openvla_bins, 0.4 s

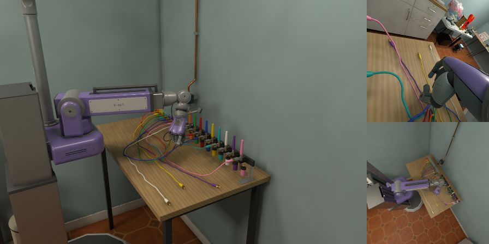R -9 112 1407, 5 88 46, -30 46 -84, 6, tips 17 30 104, 18 66 105, 7 36 86, -9 32 78, -18 32 70. Base. Camera 742, 0 -93 -36

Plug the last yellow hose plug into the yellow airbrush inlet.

129 179 66 128 208 160 16 128 128 128 128 128 128 128 128 128 128 128 128 128 128 128 128 128 128
